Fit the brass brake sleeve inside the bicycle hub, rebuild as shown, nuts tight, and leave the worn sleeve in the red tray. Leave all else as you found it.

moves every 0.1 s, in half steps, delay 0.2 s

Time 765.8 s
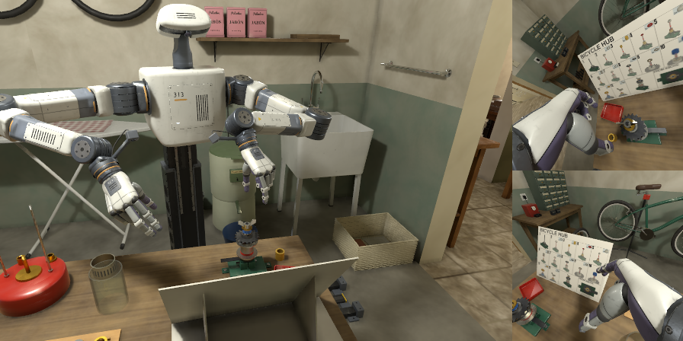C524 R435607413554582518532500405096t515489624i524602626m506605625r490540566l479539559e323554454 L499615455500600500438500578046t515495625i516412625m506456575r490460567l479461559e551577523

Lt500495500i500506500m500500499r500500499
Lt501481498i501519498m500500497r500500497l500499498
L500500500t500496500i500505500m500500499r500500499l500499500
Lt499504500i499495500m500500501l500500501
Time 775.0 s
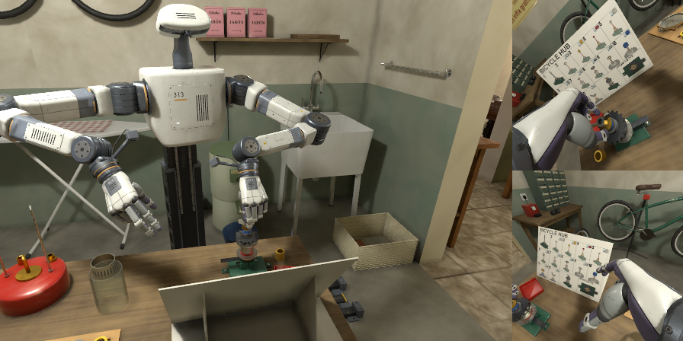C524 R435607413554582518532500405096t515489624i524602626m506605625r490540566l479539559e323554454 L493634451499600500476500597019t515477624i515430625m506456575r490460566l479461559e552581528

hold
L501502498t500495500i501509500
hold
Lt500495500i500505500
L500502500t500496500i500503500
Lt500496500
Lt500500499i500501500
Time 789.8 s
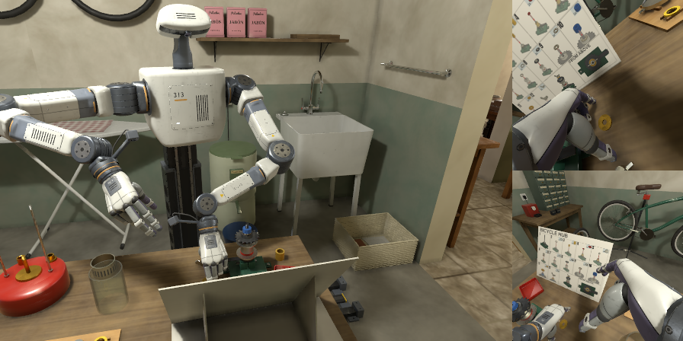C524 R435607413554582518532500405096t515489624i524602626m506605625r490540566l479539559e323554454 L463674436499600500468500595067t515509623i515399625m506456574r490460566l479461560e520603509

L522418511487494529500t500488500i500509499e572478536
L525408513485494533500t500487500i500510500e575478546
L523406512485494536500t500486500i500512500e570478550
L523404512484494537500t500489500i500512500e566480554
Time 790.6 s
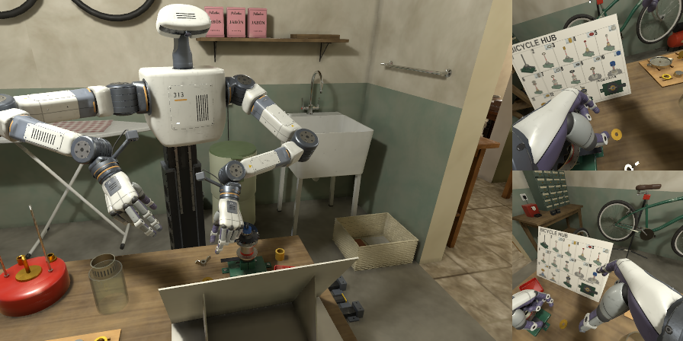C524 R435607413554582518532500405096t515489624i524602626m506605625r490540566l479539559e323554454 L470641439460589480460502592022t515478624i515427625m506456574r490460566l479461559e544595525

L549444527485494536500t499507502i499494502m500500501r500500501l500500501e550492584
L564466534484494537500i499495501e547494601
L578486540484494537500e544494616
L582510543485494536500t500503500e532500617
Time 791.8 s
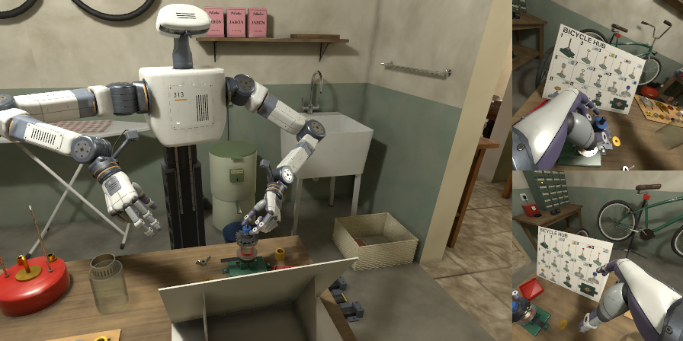C524 R435607413554582518532500405096t515489624i524602626m506605625r490540566l479539559e323554454 L494640451425553460453499588022t515479624i515428625m506456574r490460566l478461560e555599564

hold
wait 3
L500502500t500494500i500505500
L498504499
Li500505500
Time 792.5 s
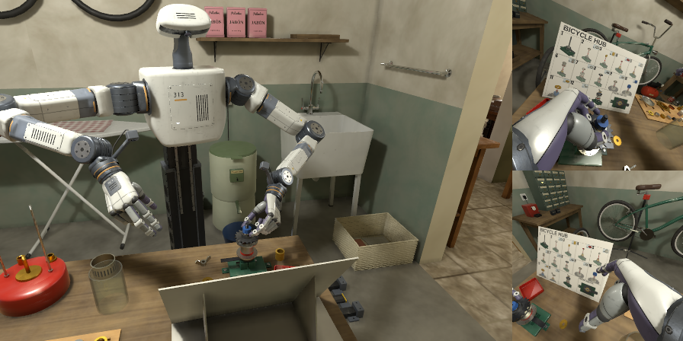C524 R435607413554582518532500405096t515489624i524602626m506605625r490540566l479539559e323554454 L494641451425553460452500588020t515478624i515429625m506456574r490460566l478461560e555599564

Lt500501500i500505500
Lt500501500i500505500
Li500506500
Li500506500
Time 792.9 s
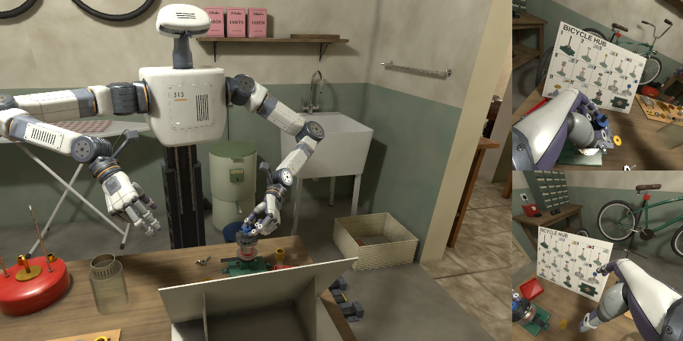C524 R435607413554582518532500405096t515489624i524602626m506605625r490540566l479539559e323554454 L494641451425553460452500588015t515475624i515435626m506456574r490460566l478461560e555599564

Lt500499500i500502500
Lt502481495i503517493m500500499r500500499l500500499
Lt504464486i507533483m500500497r500500497l501500497
Lt506454476i510542472
Li510541474m500500497r500500497l501499497
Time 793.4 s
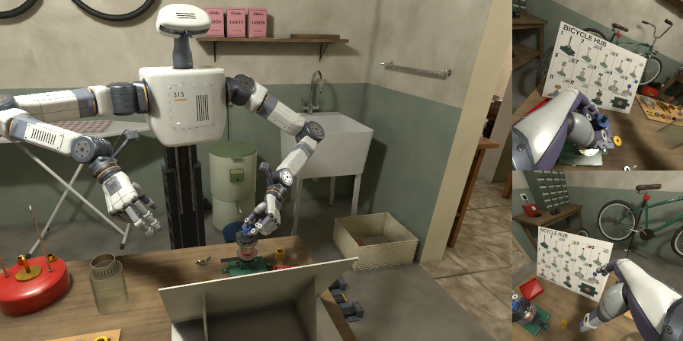C524 R435607413554582518532500405096t515489624i524602626m506605625r490540566l479539559e323554454 L494641451425553460452500588011t515474624i515439625m506456574r490460566l478461559e555599564

Lt506455477i510542473m500500497r500500497l501499497
L499498502500492500500m500500497
L496500502500478500500m500500497r500500497l500500498
L495500504500464500500
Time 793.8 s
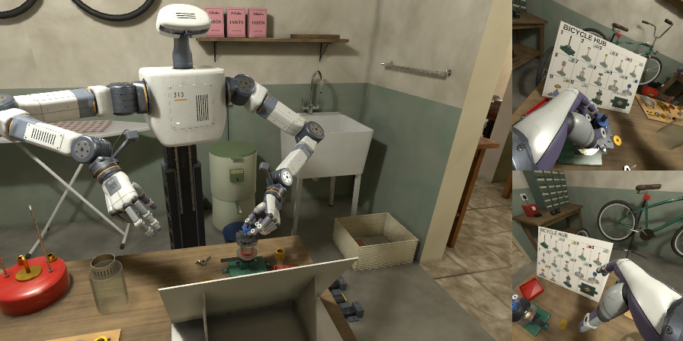C524 R435607413554582518532500405096t515489624i524602626m506605625r490540566l479539559e323554454 L493641451425553459452500588010t515472624i515439625m506456570r490460562l479460555e554601565

L497500505500458500500t506457477m500500497r500499497l500500498
L498500503498456499500e426576530
L499500502498454499500t508459479i510546471m500500497r500499498l500499498
L499502502498452499500
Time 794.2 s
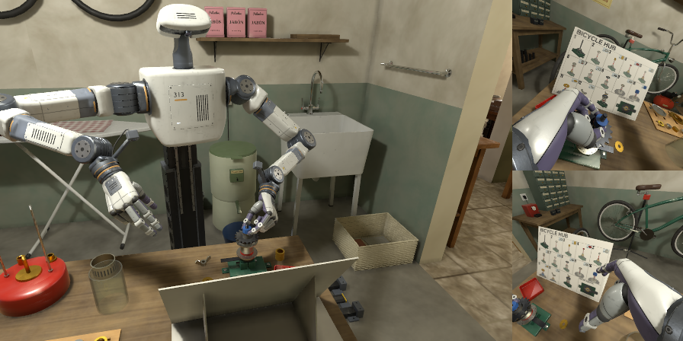C524 R435607414554582518532500405096t515489624i524602626m506605625r490540566l479539559e323554454 L493641452436553444434499575008t513469623i515437625m506456566r490460559l479460553e542615572

L500502500500452500500t510461480m500499498r500499498e413566505
L500502500501452498500
L500502500501454498500
L498502499498454499500t510461480m500500499r499498499l500499499
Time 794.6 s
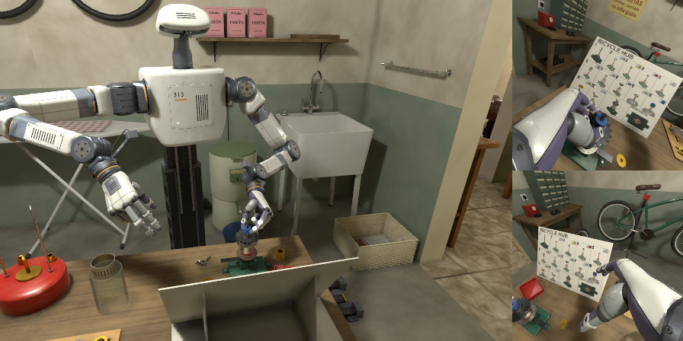C524 R435607414554582518532500405096t515489624i524602626m506605625r490540566l479539559e323554454 L493641452455553428415499553008t512469623i516436626m506455564r490459557l478459552e527627574

L498502499498454499500e407540483
L499500497499462497500
L502500497
Lt504478492i504526489
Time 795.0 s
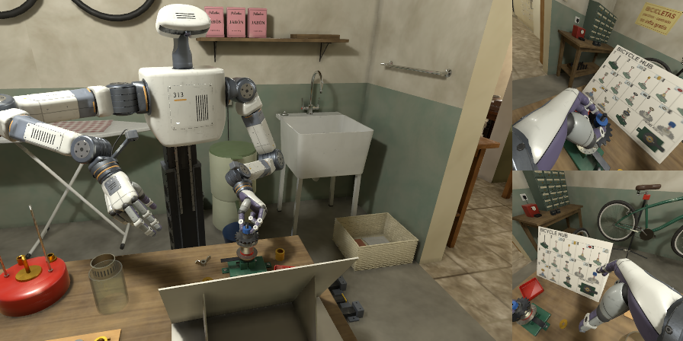C524 R435607414554582518532500405096t515489624i524602626m506605625r490540566l479539559e323554454 L492641452477553418403499526009t514469623i516437625m507455563r490457556l478458551e510634572

L505498496500498500500t500499500i501500500
Lt500501500i499497500
Lt500502499i499494500
L503498507t501503500i498493500m500501503r500502502l500501502
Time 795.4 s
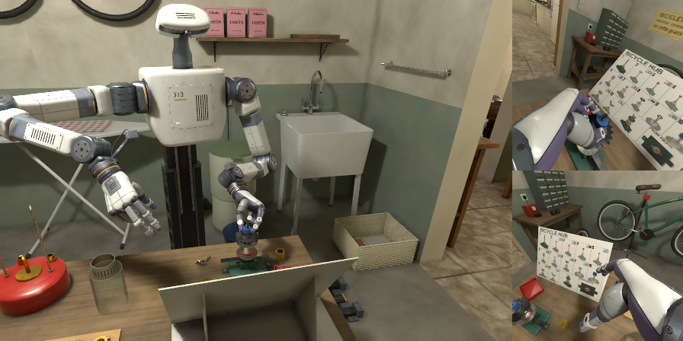C524 R435607414554582518532500405096t515489624i524602626m506605625r490540566l479539559e323554454 L493641452483553417402499520012t514473624i518437625m507455563r490457555l478458551e508635571

L505500522t502502500i499496500m500501507r500501503l501503503
L517500529500504500500t502501501m500502507r500502506l500501504
L531500521500512500500m500501507r500501504l501501503
L530498497498518499500m500500505r501503504l501501505
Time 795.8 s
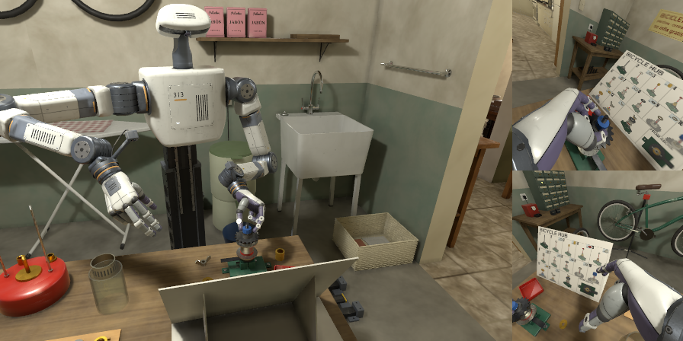C524 R435607413554582518532500405096t515489624i524602626m506605625r490540566l479539559e323554454 L494641454483553417402500520018t514476624i515431625m507456567r490458558l478460553e510634575

L511500470500520500500r500502503e548482482
L493500449500520500500t500499500r500501503l500500504
L486500438500520500500m500499501l500500502
L473506444500520500500t506494501
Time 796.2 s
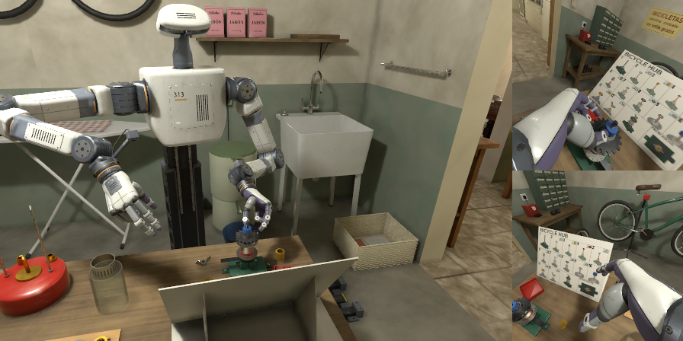C524 R435607414554582518532500405096t515489624i524602626m506605625r490540566l479539559e323554454 L497640454474553419405500531020t511479624i515431625m507457573r490461563l479461558e519631574

L454504479501518498500t505489500r500499501
L455502520500520500500t504489499r500499501
L476498547500522500500t501497499r500499501e538480537
L499500551500522500500t499501500e557464549
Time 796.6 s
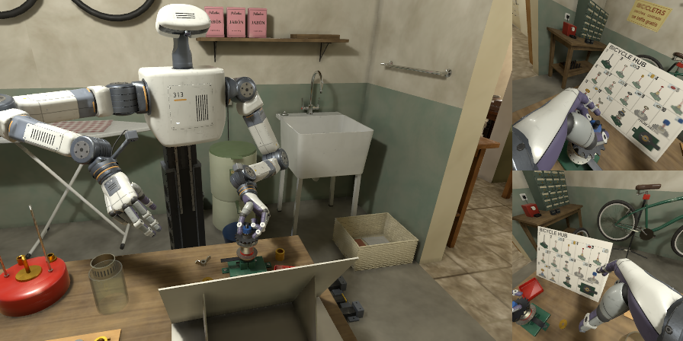C524 R435607413554582519532500405096t515489624i524602626m506605625r490540566l479539559e323554454 L492640447464553423409500542019t516476625i515431625m506454574r490460565l478461559e521630571

L521500550500520500500m500501500e566454554
L537502532500520500500i500506499e567450540
L556500496500520500500i500508499e570448505
L548496464500516500500e554460472
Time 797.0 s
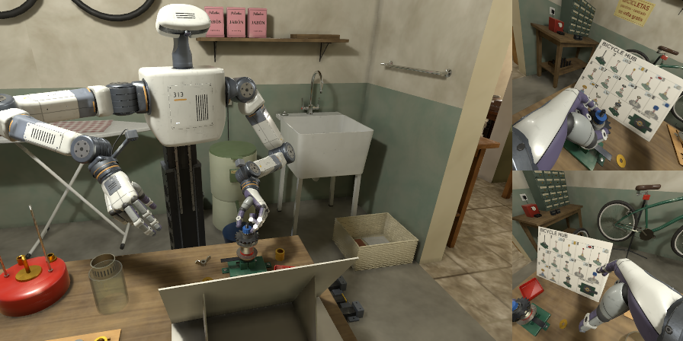C524 R435607413554582518532500405096t515489624i524602626m506605625r490540566l479539559e323554454 L492640456453553429417500555019t516475624i515425626m507456574r490460566l479461560e532622579

L513498452500510500500i500501500
L478500452500506500500
L465500450i500499500
L456504461t505493500
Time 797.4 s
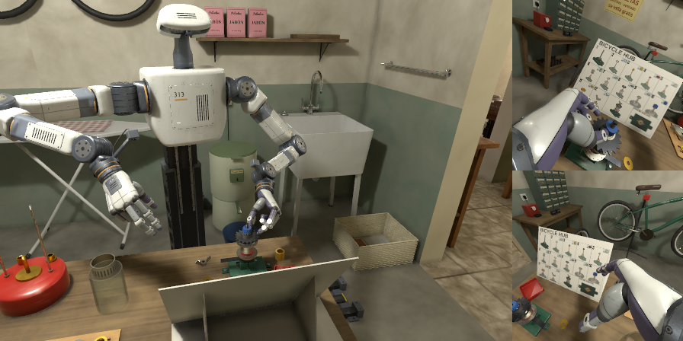C524 R435607414554582518532500405096t515489624i524602626m506605625r490540566l479539559e323554454 L498640452447553434422500563021t511479625i515432625m507456574r490460566l479461560e539618574

L448504494t506488499
L461504533t504489498e479516523
L488500551t501497499e504496540
L511504551t499501500
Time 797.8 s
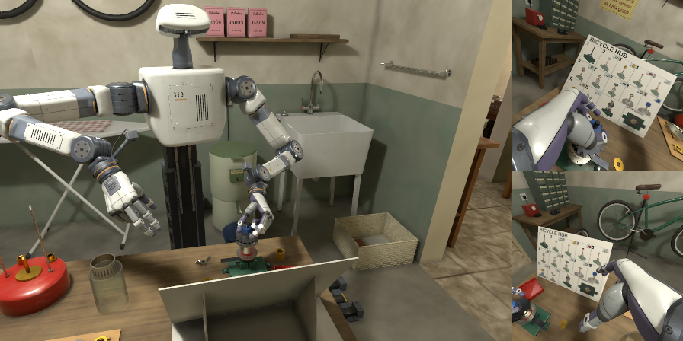C524 R435607413554582519532500405096t515489624i524602626m506605625r490540566l479539559e323554454 L491640447447553434423501563018t516475624i515431625m507455573r490460566l479461560e534622570

L528500547t498503501
L537502532i500507499
L551502496i500509499
L542498465i500504500
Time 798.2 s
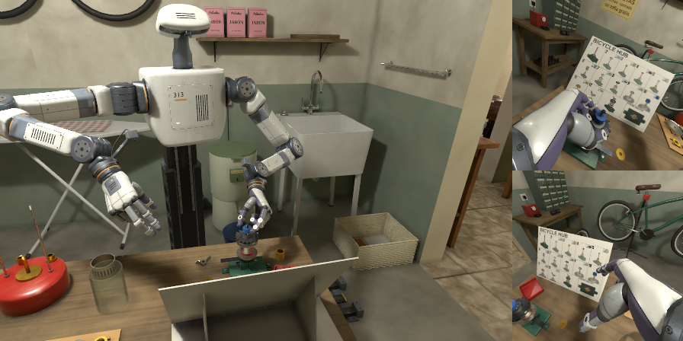C524 R435607413554582518532500405096t515489624i524602626m506605625r490540566l479539559e323554454 L493640456446553435423501564019t515475624i515426626m507456574r490460566l479461560e537619579

L507498453i499500500
L475500452i500499500e486516450
L465500450i500499500
L457504462t505493500i500499500
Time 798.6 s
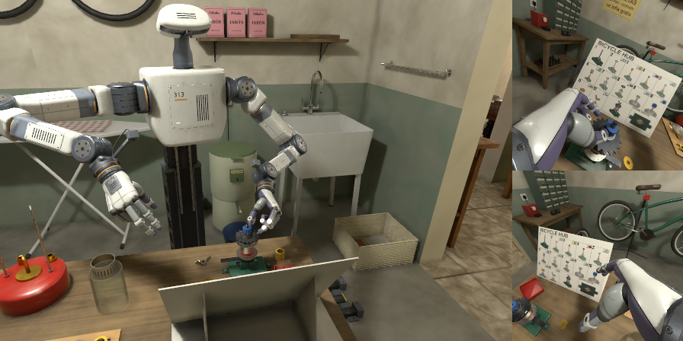C524 R435607414554582518532500405096t515489624i524602626m506605625r490540566l479539559e323554454 L498640452446553435423500564021t511480625i515432625m507456574r490460566l479461560e539618573

L448504497t505488499
L460502534t504489499
L488500551t501497499
L511504551t499501500e517484545
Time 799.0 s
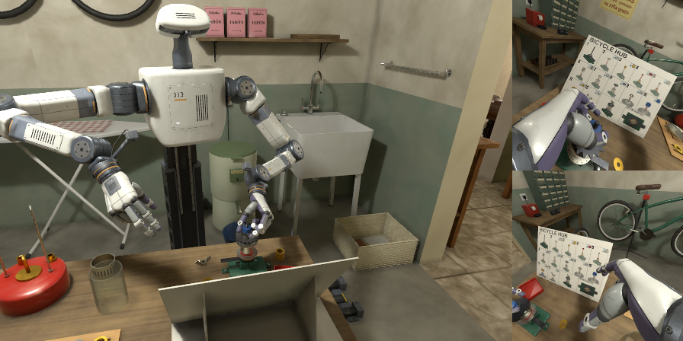C524 R435607413554582519532500405096t515489624i524602626m506605625r490540566l479539559e323554454 L491640447447553434423501563018t515475624i515431625m507455573r490460566l479461560e534622570

L528502547
L538502530i500507499
L551500496i501509499
L542496465t500501500i501504499
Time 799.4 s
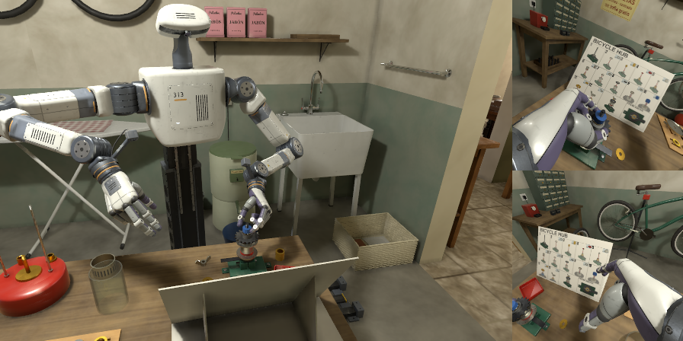C524 R435607413554582519532500405096t515489624i524602626m506605625r490540566l479539559e323554454 L493640456446553434423501564019t515475624i515426626m507456574r490460566l479461560e537618579

L507498453i500501500
L475500452i500499500
L466500451e479520445
L459504463t504492500
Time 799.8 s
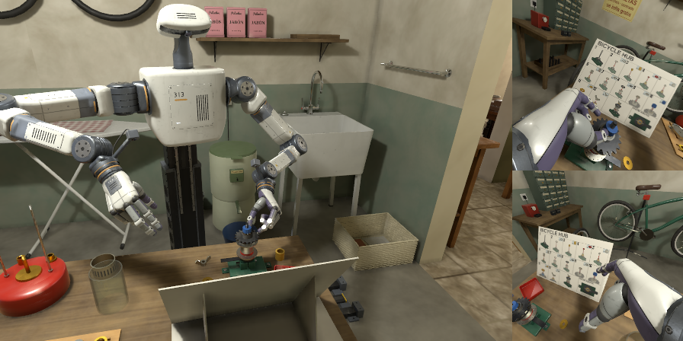C524 R435607414554582518532500405096t515489624i524602626m506605625r490540566l479539559e323554454 L498640452446553435423500564021t512480624i515432625m507456574r490460566l479461560e539618573

L451504496t504488499
L461502533t503489499
L486500550t501497500
L511504551t499501500
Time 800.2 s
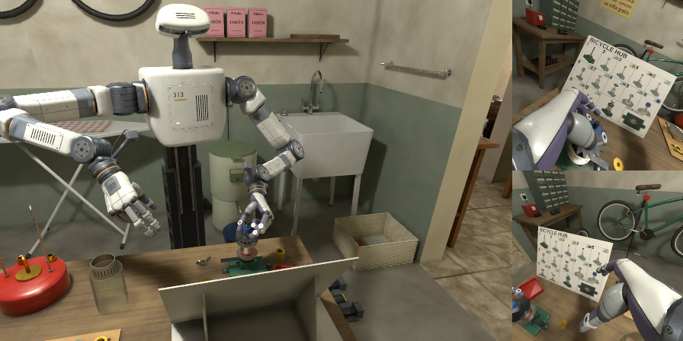C524 R435607413554582519532500405096t515489624i524602626m506605625r490540566l479539559e323554454 L491640447447553434423501563017t515475624i516431625m507455573r490460566l479461560e534622570

L528500547t499503500e525474551
L532502536i499507499
L533500511i500509499
L529498492i500504500
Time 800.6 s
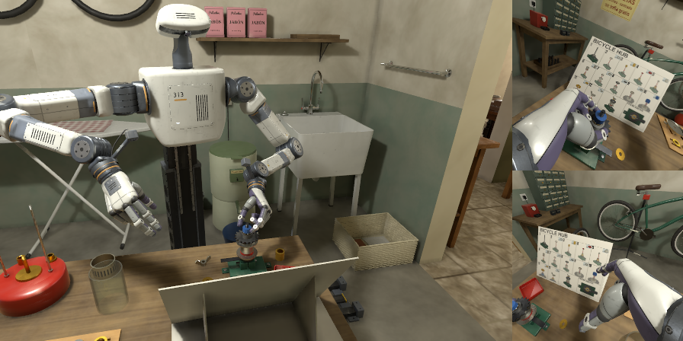C524 R435607413554582518532500405096t515489624i524602626m506605625r490540566l479539559e323554454 L493640456447553434423501563019t515475624i515426626m507456574r490460566l479461560e538618579

L516498489i500501500
Li500499500
L501502498
Li500499500
